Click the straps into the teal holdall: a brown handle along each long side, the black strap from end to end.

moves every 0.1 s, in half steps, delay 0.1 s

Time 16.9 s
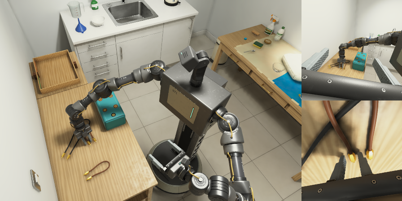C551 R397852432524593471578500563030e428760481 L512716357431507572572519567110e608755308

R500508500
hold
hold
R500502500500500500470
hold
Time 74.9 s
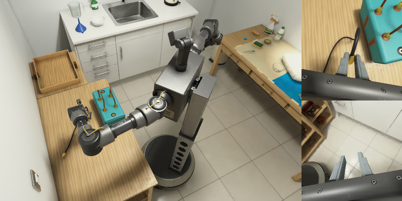C551 R607827665439577521533500595030e620728620 L397803459489583555599510505016e434730368

L607494568567498497500
L600498546568498495500
L595500529564498494500
L592506513540500497500
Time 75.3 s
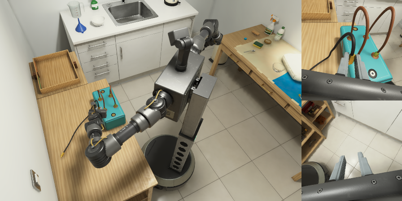C551 R607827665439577521533500595030e620728620 L422802475490544589599502510016e444744358

L588516502516500499500
L568530495
L540542492500500500500
L516542495
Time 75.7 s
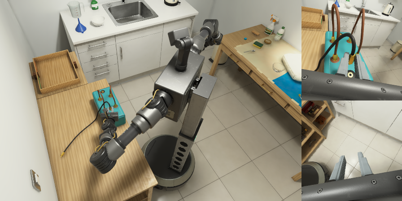C551 R607827665439577521533500595030e620728620 L437805475490533594599500511016e447748356

L502536497
L501528498
L500516500e493506510
L502508501
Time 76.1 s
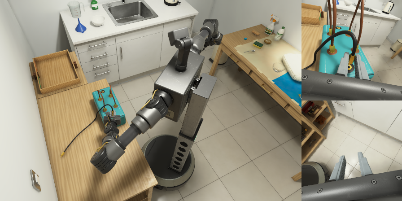C551 R607827665439577521533500595030e620728620 L439812474490533594599500510016e447752358

L500502500
hold
hold
L500506500
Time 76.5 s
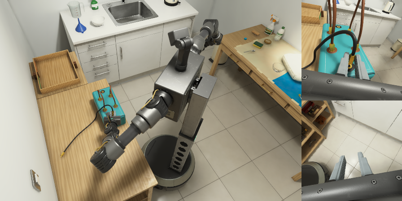C551 R607827665439577521533500595030e620728620 L439814474490534594599500511016e446752359

L500514503
L500514503
L500512500
L500514500
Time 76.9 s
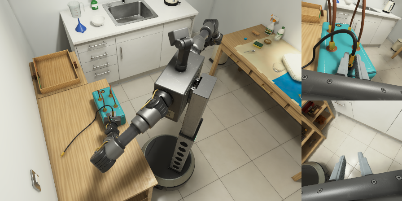C551 R607827665439577521533500595030e620728620 L439816475490534594599500511016e445754360

L501518498497500500500
L500520497496500499500
L500524497494500498500
L500524497492500497500
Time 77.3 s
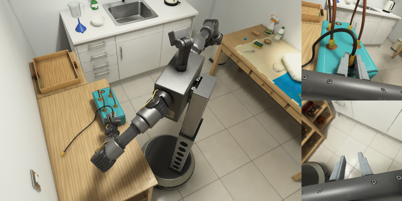C551 R607827665439577521533500595030e620728620 L440818475490533594599500510016e445755360

L500528497
L501532496
L501528496492500497500
hold
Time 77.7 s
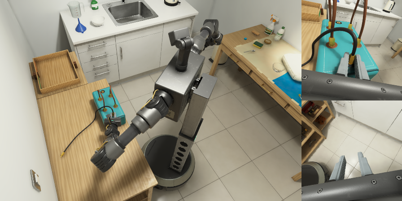C551 R608827665439576521533500595030e620728620 L440819475490533594599500511016e445756361

hold
L500520497493500500500
L500510497496500499500
L498504499498500499500
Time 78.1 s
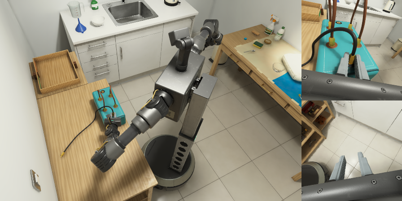C551 R607827665439577521533500595030e620728620 L440819475490533594599500511016e445756361

L498498499500500500500
L500496500
hold
hold
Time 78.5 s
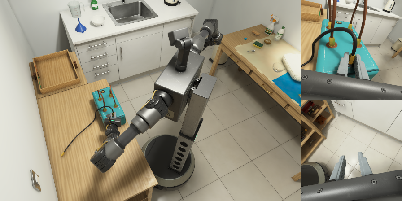C551 R607827665439577521533500595030e620728620 L440819475490534594599500511016e445756361

hold
L500500500
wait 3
L500500500500500500515
hold
hold
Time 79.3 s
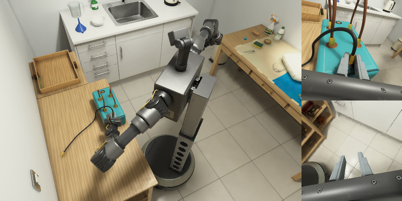C551 R607827665439577521533500595030e620728620 L440819475490534594599500511023e445756361

hold
L500496493
L502486477
L505472459
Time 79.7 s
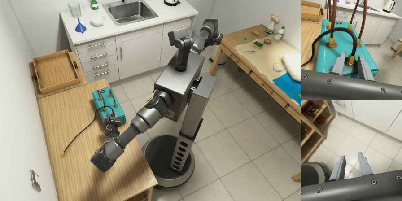C551 R607827665439577521533500595030e620728620 L440819474490534594599500511031e445756360

L506460440
L507450429497500500500
L508444427493500500500
L509442430491500499500
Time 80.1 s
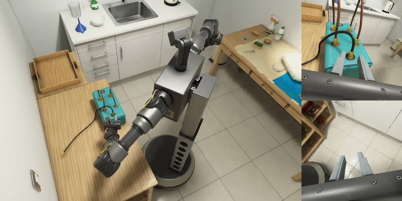C551 R607827665439577521533500595030e620728620 L441811463490534593599500511031e454746350

L508440434494500498500
L506440440494500498500
L505448449494502498500
L504460464496502499500
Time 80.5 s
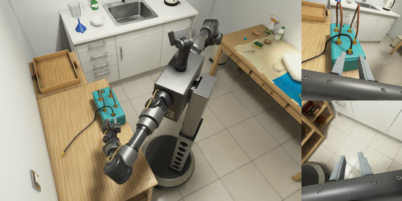C551 R607827665439577521533500595030e620728620 L442798448490540591599500511031e469731338

L501474478497500500500
L500484490
L499494494
hold
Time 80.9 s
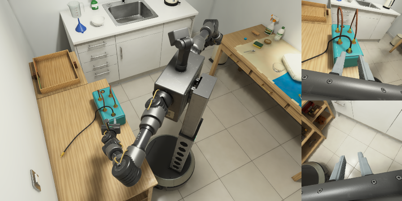C551 R607827665439577521533500595030e620728620 L443791443490542590599500511031e478726335

hold
hold
B500500501
B500500506
B500500513
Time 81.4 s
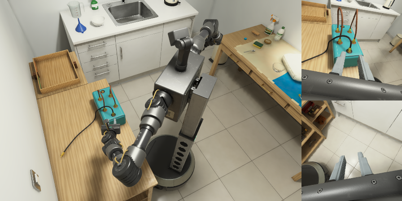C551 R607827665439577521533500595030e620728620 L443791442490542590599500511031e478726335

B500500521
R497500500 B500500529
B500500537
B500500543
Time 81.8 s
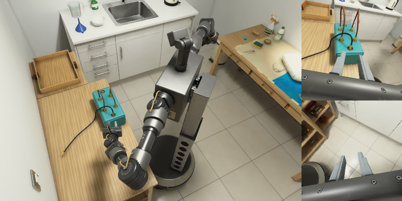C551 R595827668438577517527500596030e611728624 L445791435485542589599500517031e486726330

R498500499 B500500550
L501500498 B501500555
B501500561
B501500566
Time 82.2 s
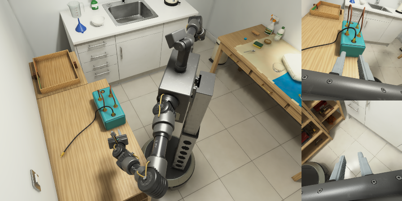C551 R565827671436576508512500599030e588727630 L452791419471542586595500531031e509726321

R497498500 B500500572
B500500575
B501500576
L501500498 B501500578
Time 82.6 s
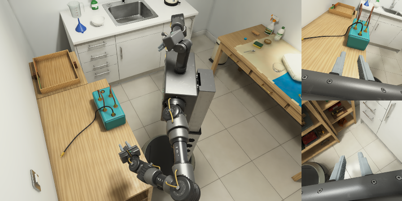C551 R522827668436577494490500600030e553727633 L467791397453542578586500551031e543725314

B501500581
B501500582
B501500582
B501499582
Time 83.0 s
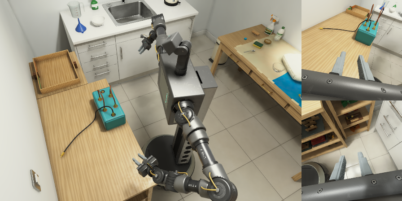C551 R476827654440577478466500594030e515727627 L488791377436542564571500571031e582725315

B501499580
B501499578
B501499574
B501499571
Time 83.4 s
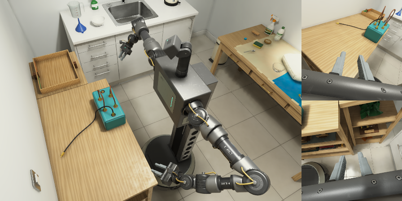C551 R434827628447577464444500583030e478727612 L514791363422542546551500586031e620725326

B501499568
R502500501 B501499562
B501499556
B501499550
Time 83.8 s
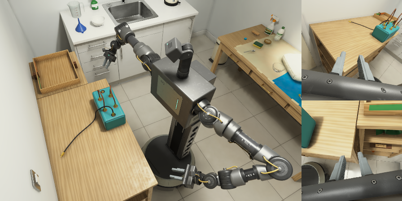C551 R404827599455577454428500570030e451727592 L537791356414542529532500595031e649725343

B501499544
B501499537
R502500501 L497498500 B501499530
B501499523
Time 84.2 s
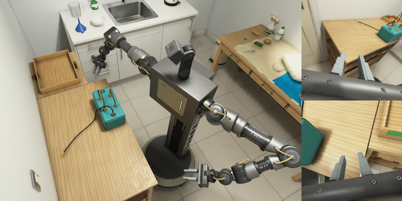C551 R388827577462577448419500559030e435727576 L553791355411542517519500598031e666725356

R500500503 B501499515
R500500503 B500499507
R500500503
L500500500
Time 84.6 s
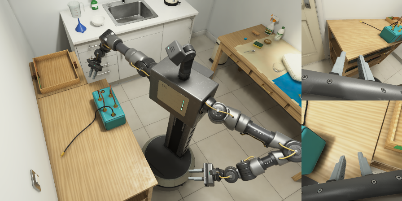C551 R383827568465577446416500555030e430727570 L559791354410542513514500599031e672726362

hold
hold
hold
hold
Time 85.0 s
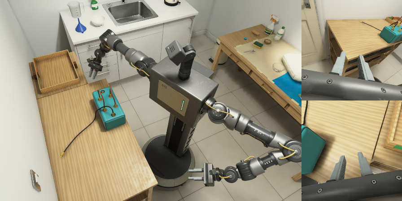C551 R384827569465577446416500555030e430728570 L559791354410542513514500599031e672726362

hold
R482498497 B500500500
R461498492
R436498486
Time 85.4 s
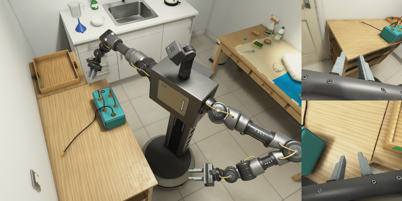C551 R381826568464576446417500555030e430728570 L559791354410542513514500599031e672726361

R418498480
R402498471
R389496462
R387498448
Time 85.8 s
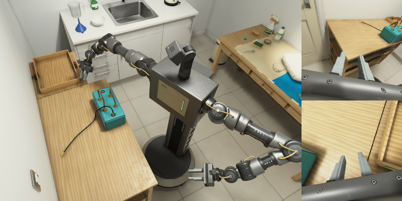C551 R362826563465577446416500555030e428734568 L559791354410542513514500599031e672726362

R393498440500502500500
R419498441498508496500
R447500447496512492500
R465500450495516489500
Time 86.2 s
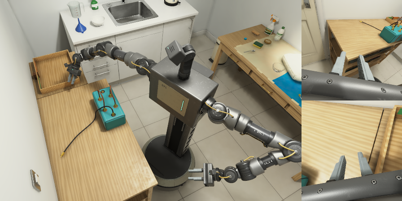C551 R342825551465577446418503558030e423743561 L558791354410542513514500599031e672726362

R474500451491526479500
R479500448485540469500
R484504444484546464500
R489502440484548464500
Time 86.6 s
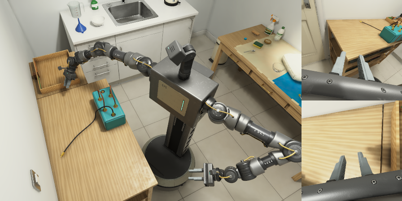C551 R337825539467578447436522573030e420741557 L559791354410542513514500599031e672726362

R496502438484548464500
R501500437484548464500
R505500435484548464500
R509500433486548465500
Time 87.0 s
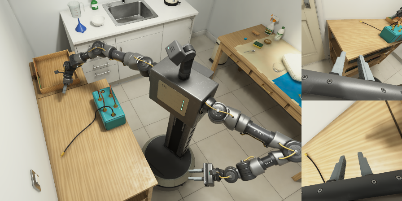C551 R336826526470580449475545586030e418739554 L559791354410542513514500599031e672726362

R512502429486548465500
R513500428486548465500
R517500426486550465500
R519500422486550465500
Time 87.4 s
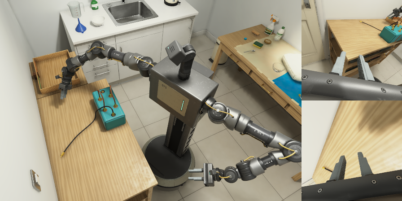C551 R339826510473583451519555581030e416738551 L559791354410542513514500599031e672726362

R522498422487550466500
R522498419489550465500
R523498418487550466500
R524498416487552466500
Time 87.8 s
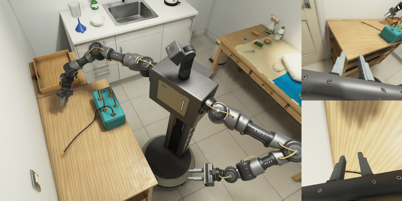C551 R344826493476585453561551561030e414738548 L559791354410542513514500599031e672726362

R524498416489552467500
R524498416490552466500
R525498414490552466500
R524498416491552469500
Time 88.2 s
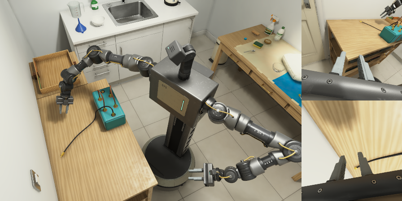C551 R349825475479587455589535527030e411740541 L559791354410542513514500599031e672726362

R521500416491552469500
R519500415491554469500
R519498415492556467500
R519500412493554468500
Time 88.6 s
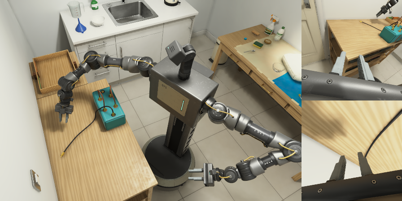C551 R353825456482588456598513487030e407743530 L559791354410542513514500599031e672726362

R518504397495536479500
R517508384499514492500
R512514378500504497500
R508522380
